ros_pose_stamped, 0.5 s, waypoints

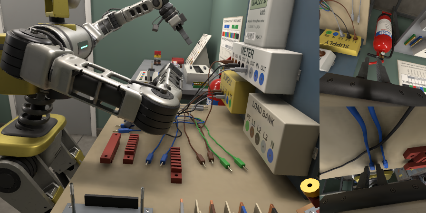R 247 -12 21, -64 -5 -77, 8 -100 0, 19. L 483 326 266, 64 -5 -77, 8 100 0, 21. Base. Camera 306 -764 334, 5 95 -32, 100 -4 4
right_pose: {position: {x: 0.2468, y: -0.0125, z: 0.0210}, orientation: {x: 0.939, y: 0.039, z: -0.341, w: 0.014}}
right_gripper: {position: 0.0186}
left_pose: {position: {x: 0.4828, y: 0.3259, z: 0.2662}, orientation: {x: 0.039, y: 0.940, z: -0.012, w: 0.340}}
left_gripper: {position: 0.0208}
base: {forward: 0.0000, left: 0.0000, turn_left: 0.000}

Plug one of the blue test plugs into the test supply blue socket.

right_pose: {position: {x: 0.2463, y: -0.0128, z: 0.0177}, orientation: {x: 0.939, y: 0.039, z: -0.342, w: 0.014}}
right_gripper: {position: 0.0000}
left_pose: {position: {x: 0.4828, y: 0.3259, z: 0.2660}, orientation: {x: 0.039, y: 0.940, z: -0.012, w: 0.340}}
base: {forward: 0.0001, left: 0.0000, turn_left: 0.000}
